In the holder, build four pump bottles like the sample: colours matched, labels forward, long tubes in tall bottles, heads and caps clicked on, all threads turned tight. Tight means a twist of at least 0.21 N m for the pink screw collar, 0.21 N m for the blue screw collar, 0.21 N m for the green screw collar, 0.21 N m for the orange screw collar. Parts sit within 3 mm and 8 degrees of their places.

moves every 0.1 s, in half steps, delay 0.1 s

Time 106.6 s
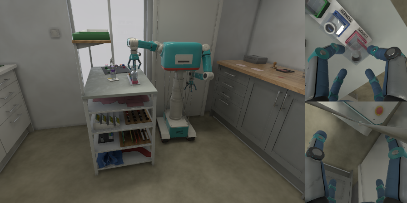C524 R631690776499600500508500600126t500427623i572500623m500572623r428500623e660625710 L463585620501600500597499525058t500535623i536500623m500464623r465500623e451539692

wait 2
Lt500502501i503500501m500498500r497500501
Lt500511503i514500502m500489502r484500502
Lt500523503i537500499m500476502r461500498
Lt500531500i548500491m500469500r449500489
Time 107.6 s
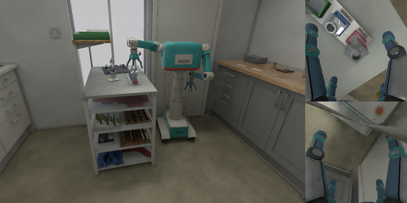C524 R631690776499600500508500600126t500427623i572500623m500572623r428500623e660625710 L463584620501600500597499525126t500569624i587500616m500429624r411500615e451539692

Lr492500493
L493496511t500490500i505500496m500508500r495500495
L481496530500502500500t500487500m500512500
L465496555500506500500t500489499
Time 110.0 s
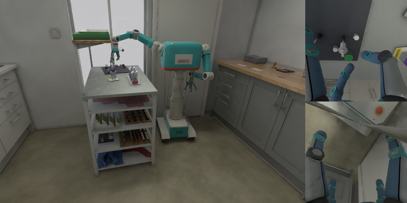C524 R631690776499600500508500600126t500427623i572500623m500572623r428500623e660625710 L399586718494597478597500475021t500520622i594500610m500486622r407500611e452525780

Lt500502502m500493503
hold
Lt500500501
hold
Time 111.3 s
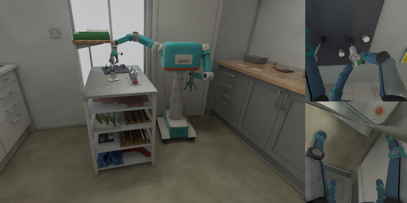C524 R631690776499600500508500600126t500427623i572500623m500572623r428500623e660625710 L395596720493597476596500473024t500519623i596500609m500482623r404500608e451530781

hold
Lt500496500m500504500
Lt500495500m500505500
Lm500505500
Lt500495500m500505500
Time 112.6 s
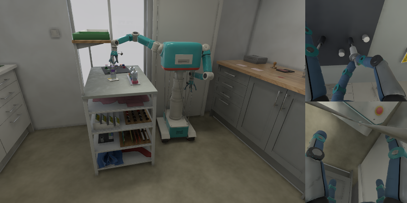C524 R631690776499600500508500600126t500427623i572500623m500572623r428500623e660625710 L395596720493597476596500473004t500509622i595500610m500492623r404500608e451530781

L500496500i493500505r507500506
L500480500i494500505r506500504
L500464500i495500504r504500503
L502456500i494500504
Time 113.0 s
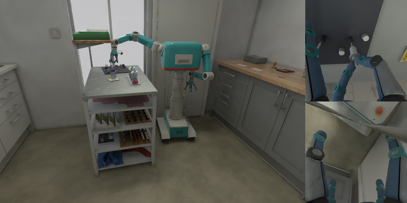C524 R631690776499600500508500600126t500427623i572500623m500572623r428500623e660625710 L395593720493597476596500473002t500508622i589500615m500493622r413500616e451530781

L500458500i496500503r504500502
L500472498r502500501
Li498500501r501500501
Li499500500r504500502
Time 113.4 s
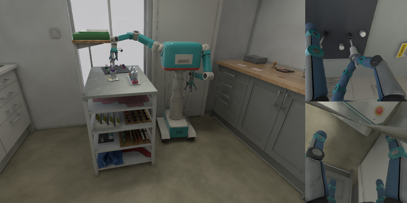C524 R631690776499600500508500600126t500427623i572500623m500572623r428500623e660625710 L395587720493597476596500473002t500508622i585500618m500493622r416500618e452527781

Lr503500502
Li498500501r502500501
L500498500i495500502r502500501
L504486496502500500500e502486496
L511464491i496500502e505476492
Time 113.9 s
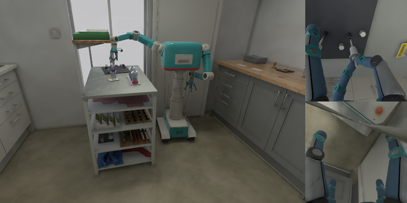C524 R631690776499600500508500600126t500427623i572500623m500572623r428500623e660625710 L395587720493597476596500473002t500508622i581500619m500493622r419500620e452527781

L528444477504502498500i496500502
L552434461508502499500
L572440445508500499500
L585456434506498499500
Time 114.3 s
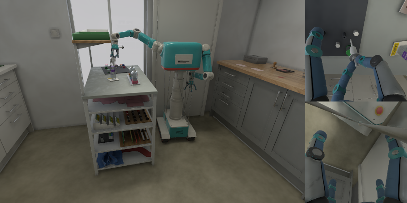C524 R631690776499600500508500600126t500427623i572500623m500572623r428500623e660625710 L401577715493598479596501472002t500508622i576500622m500493622r420500620e454520779

L589470428504500498500
L592478426502500498500
L594484427
L595490427496500498500
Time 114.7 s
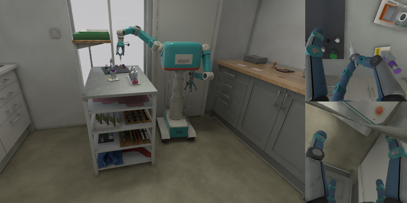C524 R631690776499600500508500600126t500427623i572500623m500572623r428500623e660625710 L420569701494598483596501472002t500508622i575500622m500493622r420500620e455513775

L595496429494500499500
L593500429492500501500
L582504438490500501500
L565506452490500499500
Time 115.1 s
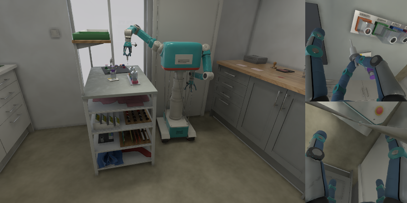C524 R631690776499600500508500600126t500427623i572500623m500572623r428500623e660625710 L441569685494598480596500472002t500508622i575500622m500493622r420500620e453510767

L541504472
L517500490498498500500
hold
L498498500498500500500
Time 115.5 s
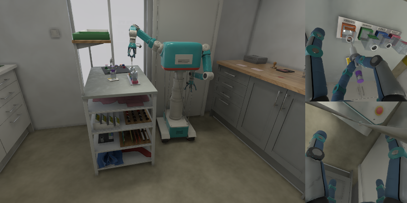C524 R631690776499600500508500600126t500427623i572500623m500572623r428500623e660625710 L451570678494597476596499473002t500508622i575500622m500493622r420500620e451510763

hold
L500498500
L496502500502500498500
L488508497
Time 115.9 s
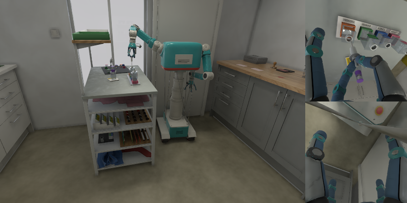C524 R631690776499600500508500600126t500427623i572500623m500572623r428500623e660625710 L450570678494597475596499473002t500508622i575500622m500493622r420500620e451510763

L486514495502500498500
L494520497
L500530500
L500542500
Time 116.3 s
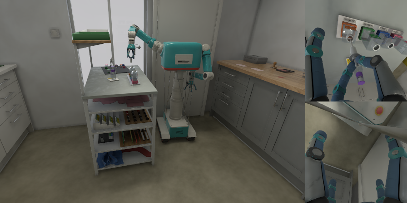C524 R631690776499600500508500600126t500427623i572500623m500572623r428500623e660625710 L448573677495597476596498473002t500508622i575500622m500493622r420500620e450511762

L500548500
L500550500
L500546500
L500542500
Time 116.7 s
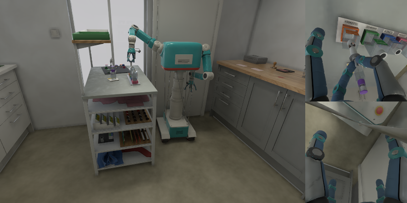C524 R631690776499600500508500600126t500427623i572500623m500572623r428500623e660625710 L448583677495597476596498473002t500508622i575500622m500493622r420500620e449512760

L502538500e495498485
L502530500e497498486
L500518500e497502492
L500508502e498500496
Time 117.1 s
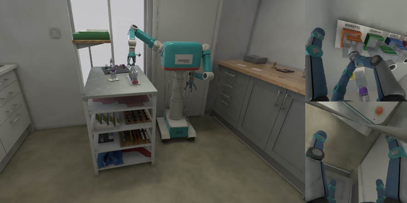C524 R631690776499600500508500600126t500427623i572500623m500572623r428500623e660625710 L449592677495597476596498473002t500508622i575500622m500493622r420500620e448512757

L500500500
hold
hold
Lt500494497m500507497r501500500
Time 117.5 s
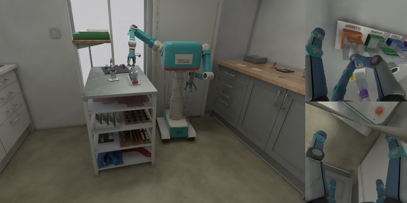C524 R631690776499600500508500600126t500427623i572500623m500572623r428500623e660625710 L449593677495597476596498473002t500508622i575500622m500493622r420500620e448512756

Lt500496498m500505498
Lt500499499m500502499
Lt500501500m500500499r499500500
Lt500502500m500498499
Lt500503500m500497500
Lt500505500m500496500
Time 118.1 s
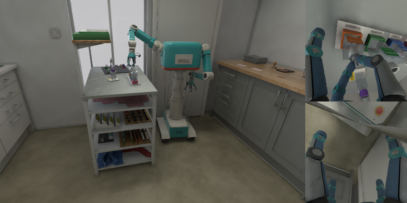C524 R631690776499600500508500600126t500427623i572500623m500572623r428500623e660625710 L449593677495597476596498473005t500510622i575500622m500491622r420500620e448512756

Lt500508501i510500495m500492501r492500495
Li514500492r491500494
Li514500492m500494501r491500494
Lt500502500i511500492r492500494
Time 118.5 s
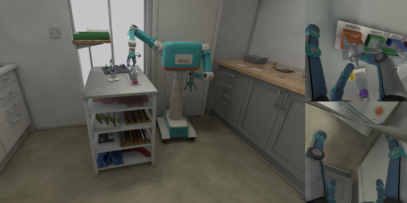C524 R631690776499600500508500600126t500427623i572500623m500572623r428500623e660625710 L449593677495597476596498473020t500517623i585500617m500484623r414500616e448512756

Li508500493r492500493
Li504500497
L500494500r496500496
L500474502500502498500r497500498
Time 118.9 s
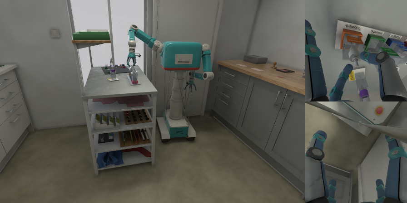C524 R631690776499600500508500600126t500427623i572500623m500572623r428500623e660625710 L449593677495597476596498473023t500519623i593500612m500482623r406500610e448512756

L499450508502506498500i503500497r499500500
L498432524507516495500r499500500
L494426538509526491500
L480434556511538491500
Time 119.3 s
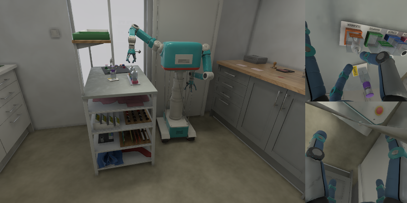C524 R631690776499600500508500600126t500427623i572500623m500572623r428500623e660625710 L448580682497598480592496462023t500519623i596500609m500482623r404500609e452509763

L465448573511546491500
L449466588511552491500
L441480595511554493500
L437490594510554497500
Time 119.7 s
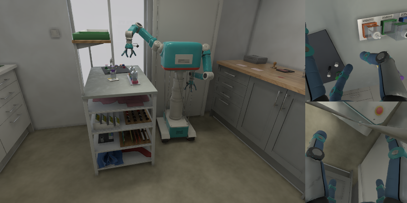C524 R631690776499600500508500600126t500427623i572500623m500572623r428500623e660625710 L440573698497599488575494434023t500519623i596500608m500482623r405500609e458506771

L433494592508554499500
L431498594508554499500
L431502594508554501500e529486515
L431504592508552505500e523486508
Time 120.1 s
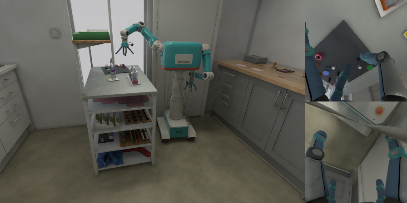C524 R631690776499600500508500600126t500427623i572500623m500572623r428500623e660625710 L425572718496600496542498409023t500519623i596500608m500482623r405500609e466504779

L431504590507552507500e516492506
L429508590507552509500e506496503
L429510590507550511500e500498498
L427514587507550513500e493500493
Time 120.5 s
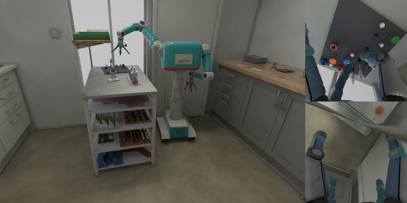C524 R631690776499600500508500600126t500427623i572500623m500572623r428500623e660625710 L410574738491600503504504400023t500519623i596500608m500482623r405500609e470502780

L426520583507550515500e485506489
L422526577506550519500e477510486
L420528575506548523500e471514483
L421532569505544527500
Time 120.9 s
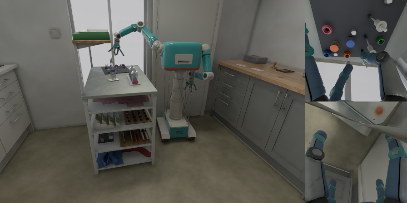C524 R631690776499600500508500600126t500427623i572500623m500572623r428500623e660625710 L393579757482598513466506406023t500519623i596500608m500482623r405500609e466503778

L426534559505540527500
L439530544504532522500
L457520528502522516500
L479508514501510508500
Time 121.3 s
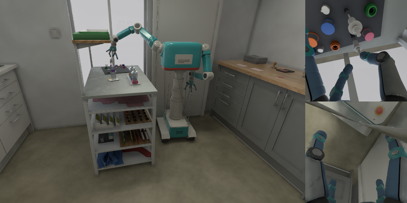C524 R631690776499600500508500600126t500427623i572500623m500572623r428500623e660625710 L378586769471593522441501419023t500519623i596500608m500482623r405500609e459508775

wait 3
L500498498
hold
L500500498
hold
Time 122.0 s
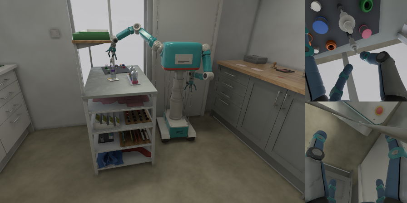C524 R631690776499600500508500600126t500427623i572500623m500572623r428500623e660625710 L376587770469592523439500420023t500519623i596500608m500482623r405500609e458509774

hold
hold
L496516500
L490534501
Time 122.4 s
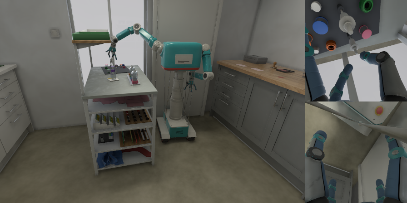C524 R631690776499600500508500600126t500427623i572500623m500572623r428500623e660625710 L376588770469592523439500420023t500519623i596500608m500482623r405500609e458509774

L485542505
L487538509
L491522505
L498506502
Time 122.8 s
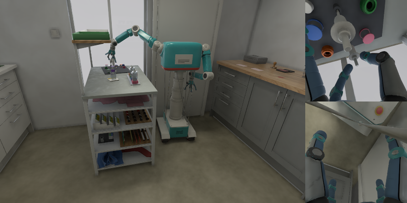C524 R631690776499600500508500600126t500427623i572500623m500572623r428500623e660625710 L374596771469592523439500420023t500519623i596500608m500482623r405500609e454514773

hold
hold
Lt500496500m500504500
Lt500495500m500505500
Lt500495500m500505500
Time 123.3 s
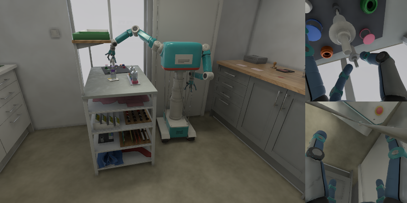C524 R631690776499600500508500600126t500427623i572500623m500572623r428500623e660625710 L373597771469592523440500420022t500518623i596500608m500482623r405500609e453515773

Lt500495500m500505500
Lt500495500m500505500
Lt500498499m500503498r499500499
Lt500495497i497500503m500508496r501500500
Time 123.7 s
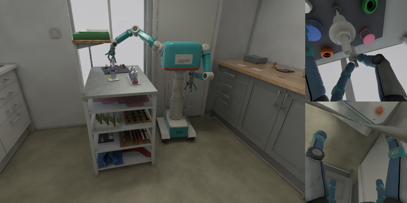C524 R631690776499600500508500600126t500427623i572500623m500572623r428500623e660625710 L374597771469592523440500420010t500511623i596500608m500488623r405500609e453515773

Lt500499499i500500501m500503499r499500499
Lt500496499i498500502m500506498r500500499
Lt500494498i496500504m500508497r502500502
Li493500505m500508496r505500504
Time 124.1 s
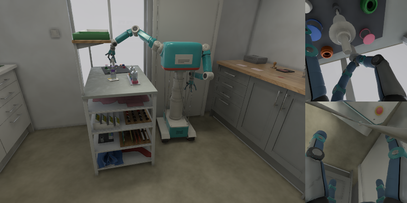C524 R631690776499600500508500600126t500427623i572500623m500572623r428500623e660625710 L374597771469592523439500420004t500509622i595500610m500492622r407500611e453515773

Li493500505r505500504
Li495500504r505500503
Li494500504m500508496r504500503
L500496500r503500502
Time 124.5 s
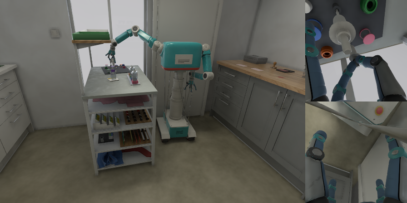C524 R631690776499600500508500600126t500427623i572500623m500572623r428500623e660625710 L374597771469592523439500420002t500508622i588500615m500493622r412500616e453515773

L500480500r504500503
L500462500500502500500t500494497i496500502r502500501
L500454500i496500502
L500458500
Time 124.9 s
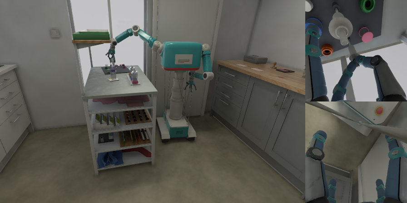C524 R631690776499600500508500600126t500427623i572500623m500572623r428500623e660625710 L374593771469592523439500421001t500508622i582500619m500493622r416500618e454513773

L500474498i496500502
hold
hold
L500498500i497500501r495500497
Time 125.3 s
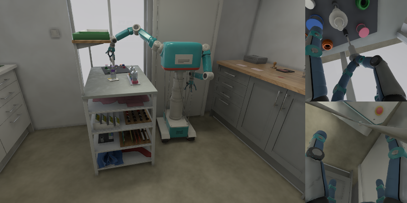C524 R631690776499600500508500600126t500427623i572500623m500572623r428500623e660625710 L374587771469592523439500421001t500508622i578500621m500493622r420500621e456511774

hold
hold
L511484489500494496500
L525472474501488492500
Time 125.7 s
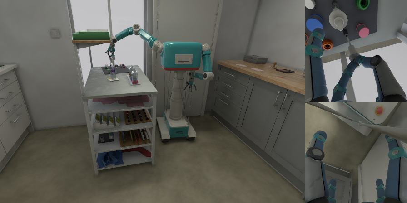C524 R631690776499600500508500600126t500427623i572500623m500572623r428500623e660625710 L374587771470592523439500421001t500508622i575500622m500493622r416500618e456511774

L545466454501480486500
L560466436502472480500
L572466423500468478500
L576468417498466476500
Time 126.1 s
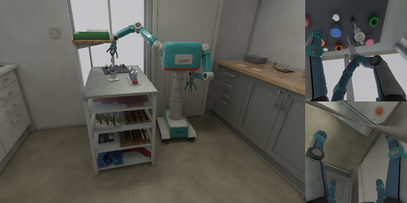C524 R631690776499600500508500600126t500427623i572500623m500572623r428500623e660625710 L384580760477595520454507411001t500508622i575500622m500493622r415500618e460506774

L577470415496464478500e520476496
L575474413496464480500
L575476411496466483500
L573478409493466485500
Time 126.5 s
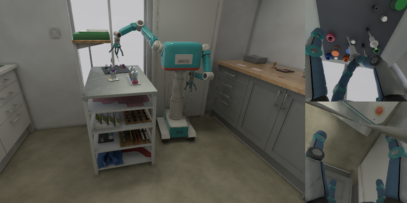C524 R631690776499600500508500600126t500427623i572500623m500572623r428500623e660625710 L401575741488598513481510402001t500508622i575500622m500493622r415500618e465500773

L573480409491466487500
L571482408491468489500
L569484406491468491500
L568486404491466493500
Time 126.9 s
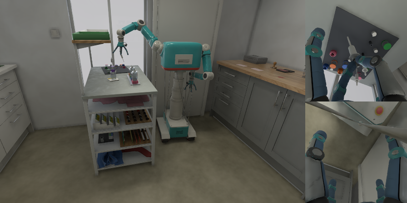C524 R631690776499600500508500600126t500427623i572500623m500572623r428500623e660625710 L417571721494600505506505400001t500508622i575500622m500493622r415500618e466499773

L568486402491466493500
L568486402488466495500
L566486402488464497500e475504467
L564486402488464499500
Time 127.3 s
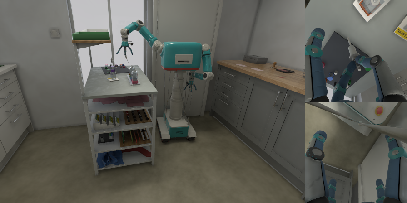C524 R631690776499600500508500600126t500427623i572500623m500572623r428500623e660625710 L432568700497600496532497405001t500508622i575500622m500493622r415500618e462500768

L564486402488464501500
L562488401488462501500
L560490399487460505500
L556494395485460509500
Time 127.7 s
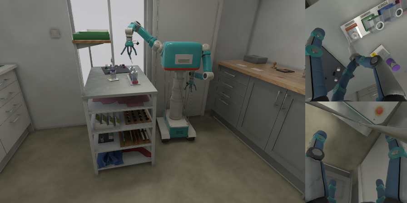C524 R631690776499600500508500600126t500427623i572500623m500572623r428500623e660625710 L446565678499599487557490419001t500508622i575500622m500493622r415500618e455502758

L552500395485458513500
L548506394482456516500
L542514396482456520500
L536518401484460523500
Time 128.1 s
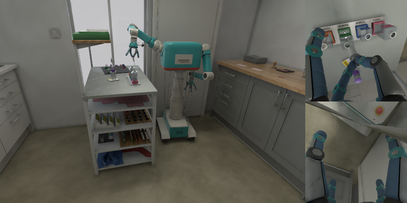C524 R631690776499600500508500600126t500427623i572500623m500572623r428500623e660625710 L457566655494597474581489442001t500508622i575500622m500493622r415500618e447508742

L524520422486468521500
L513516447488478517500
L504506474493488509500
L501500492498496504500
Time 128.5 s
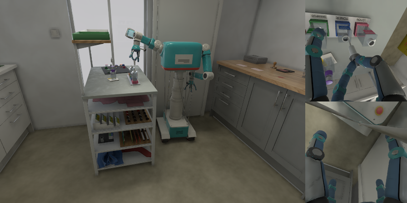C524 R631690776499600500508500600126t500427623i572500623m500572623r428500623e660625710 L461570640487592464592497461001t500508622i575500622m500493622r415500618e442519727

L500498500
hold
L498498502
L486500501502500500500
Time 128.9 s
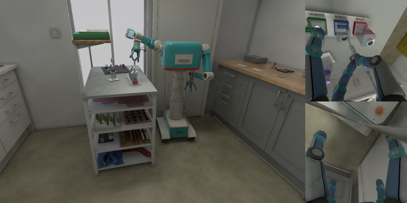C524 R631690776499600500508500600126t500427623i572500623m500572623r428500623e660625710 L461570639487592463592498462001t500508622i575500622m500493622r415500618e442520726

L476502500504500498500
L482510500504500498500
L494520501
L500524500
